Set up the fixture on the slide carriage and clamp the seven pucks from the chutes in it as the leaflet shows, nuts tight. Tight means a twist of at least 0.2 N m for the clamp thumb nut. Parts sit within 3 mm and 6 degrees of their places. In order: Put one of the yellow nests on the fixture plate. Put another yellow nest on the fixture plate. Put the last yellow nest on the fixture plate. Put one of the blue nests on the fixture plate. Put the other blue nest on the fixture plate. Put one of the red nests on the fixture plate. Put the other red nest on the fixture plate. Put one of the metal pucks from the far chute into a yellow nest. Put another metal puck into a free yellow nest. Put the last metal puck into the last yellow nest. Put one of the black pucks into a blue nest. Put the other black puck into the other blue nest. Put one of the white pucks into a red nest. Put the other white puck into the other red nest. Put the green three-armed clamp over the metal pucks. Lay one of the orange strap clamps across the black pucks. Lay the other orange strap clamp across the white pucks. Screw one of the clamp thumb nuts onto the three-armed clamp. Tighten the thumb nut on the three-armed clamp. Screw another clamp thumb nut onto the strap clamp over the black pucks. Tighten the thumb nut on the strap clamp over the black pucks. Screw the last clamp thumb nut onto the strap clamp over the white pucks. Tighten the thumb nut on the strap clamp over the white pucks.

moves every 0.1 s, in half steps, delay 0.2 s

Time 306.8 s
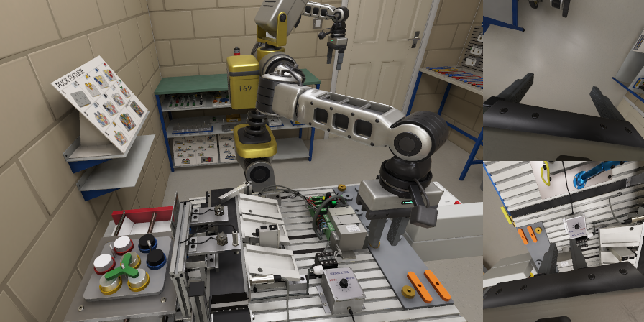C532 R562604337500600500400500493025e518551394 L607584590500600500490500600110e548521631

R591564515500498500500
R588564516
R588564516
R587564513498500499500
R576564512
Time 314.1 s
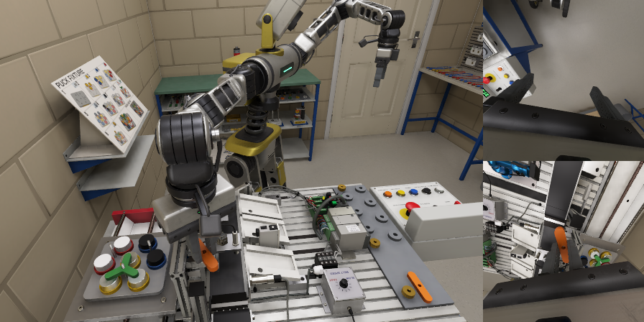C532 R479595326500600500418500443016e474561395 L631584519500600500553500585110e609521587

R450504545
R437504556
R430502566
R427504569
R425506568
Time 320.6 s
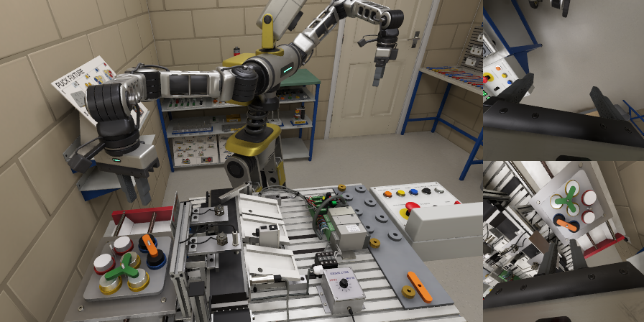C532 R443595362500600500404500529025e432552432 L631584523500600500550500587110e607521590

R503500499 B500500567
B500500568
B500500564
B500500556
B500500545
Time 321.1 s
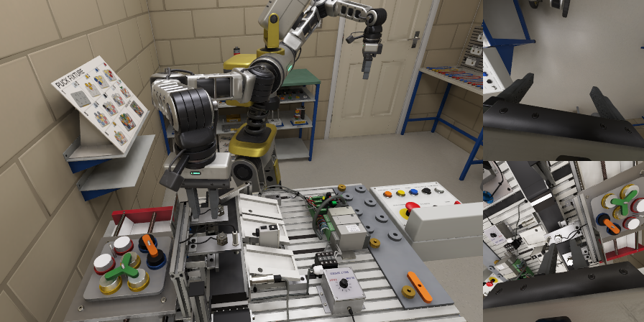C532 R482595349500600500400500506025e455552415 L627584550500600500529500596110e588521610

B500500530
R497500501 B500500514
R494500499 L501500498
hold
R500502500
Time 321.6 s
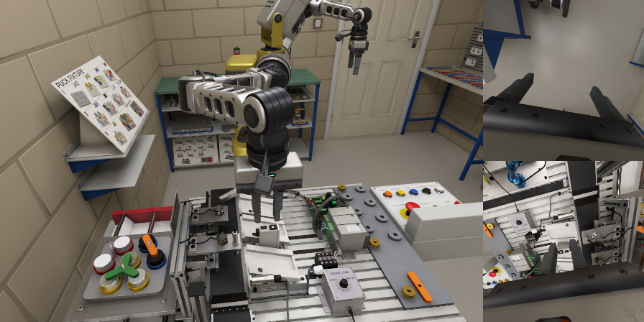C532 R507595346500600500400500492025e471552407 L622584566500600500514500599110e574521620

hold
hold
hold
R510502503
R523506507
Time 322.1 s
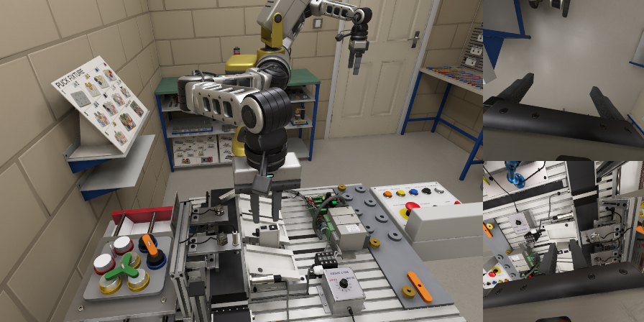C532 R506595346500600500400500492025e471552408 L622584566500600500514500599110e574521619

R546514511
R564520515
R581522517
R594524517e536512471
R599524515e545514466
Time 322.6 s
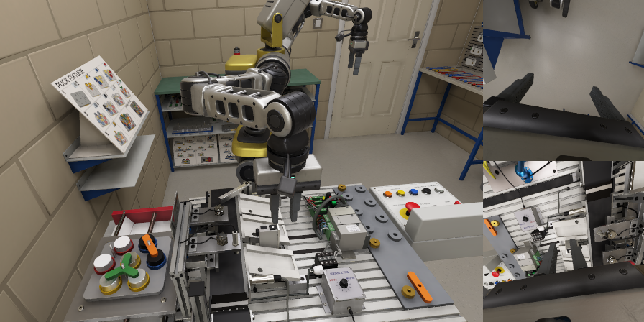C532 R518598349500600500400500492025e473553406 L622584566500600500514500599110e574521619

R599524510e552510465
R599524506e559514464
R600522504e568516464
R600520500e574520467
R599520497e582528468
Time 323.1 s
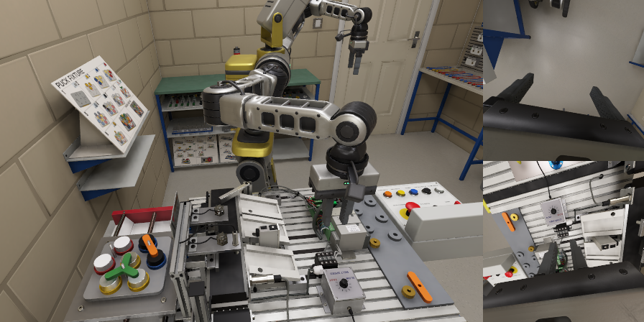C532 R542604352500600500400500492025e486556397 L622584566500600500514500599110e574521619

R602518491
R601518489
R600518486
R597522483
R590538484
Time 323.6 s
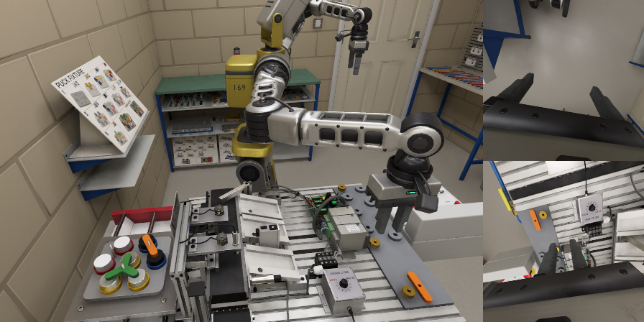C532 R573610350500600501400500492025e510563389 L622584566500600500514500599110e574521619

R579558485
R553578488
R529590492498502499500
R512588494
R504578497
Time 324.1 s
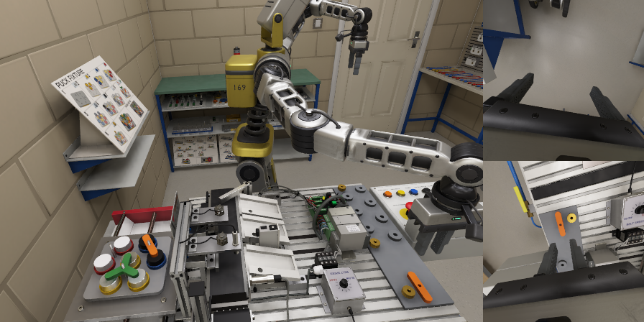C532 R593625347500600501400500492025e535571390 L622584566500600500514500599110e574521619

R498554499
R498532499
R498514499
hold
hold
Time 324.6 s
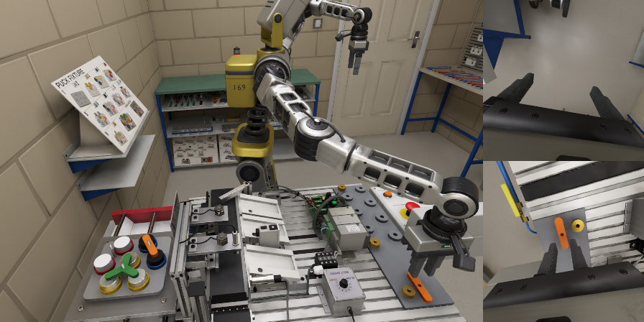C532 R594641347500600500400500493025e538577392 L622584566500600500514500599110e574521619

R500500500
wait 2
R500510500
R501520498500498500500
R501528498
R501530498
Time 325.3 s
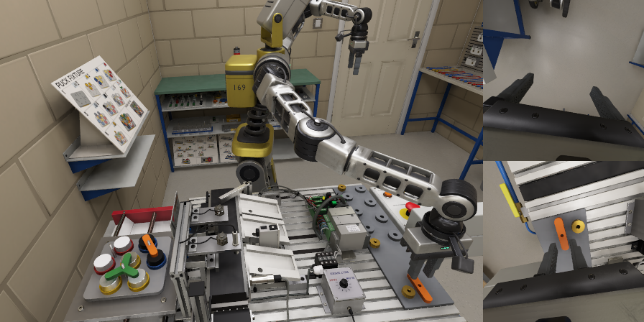C532 R594643347500600500400500493025e538577392 L622584566500600500514500599110e574521619

R500526500
R500520500
R500512500
hold
hold
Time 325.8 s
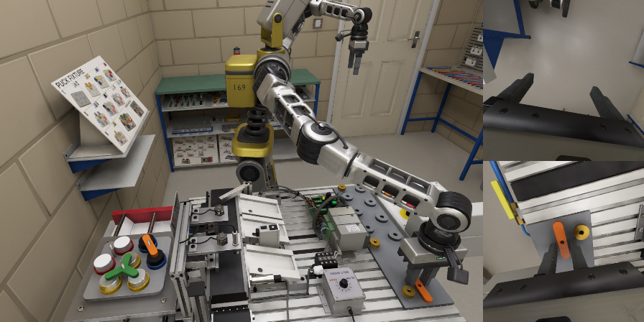C532 R594649346500600500400500492025e541580393 L622584566500600500514500599110e574521619

R500498500500500500483
hold
hold
hold
hold
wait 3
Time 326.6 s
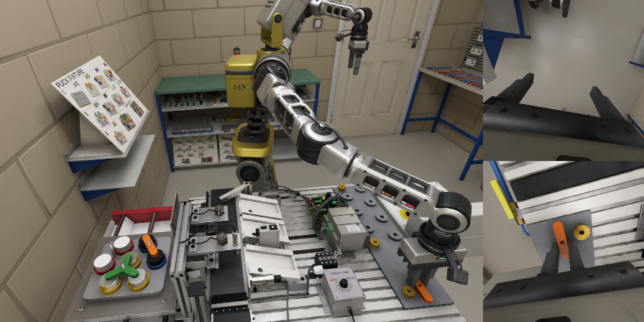C532 R594649346500600500400500492016e541580393 L622584566500600500514500599110e574521619

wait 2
R500490500
R500476500
R501454498
R500434500
R500416500499502502500
